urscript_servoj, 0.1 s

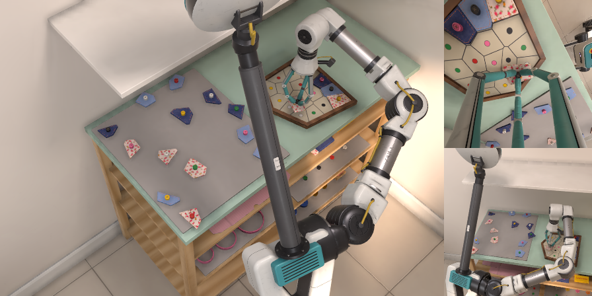R joints 155 58 -102 80 -72 110 80, 665 -339 60, -5 5 -100, -56 83 7, 10, tips 0 -11 199, 10 6 199, -11 6 199. Torso joints 13. Base. Camera -278 423 1445, 52 -26 -81, -45 -89 0
servoj([2.7093, 1.0080, -1.7754, 1.3951, -1.2583, 1.9143, 1.3981])
rq_move(240)
set_thumb([0.000, -0.011, 0.199])
set_index([0.010, 0.006, 0.199])
set_middle([-0.011, 0.006, 0.199])
set_torso([0.013])
set_base([0.000, 0.000, 0.0000])

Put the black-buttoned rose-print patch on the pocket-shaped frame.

servoj([2.7200, 1.1093, -1.7640, 1.3673, -1.3390, 1.9815, 1.0793])
rq_move(255)
set_thumb([0.000, -0.006, 0.197])
set_index([0.002, 0.001, 0.196])
set_middle([-0.001, 0.001, 0.196])
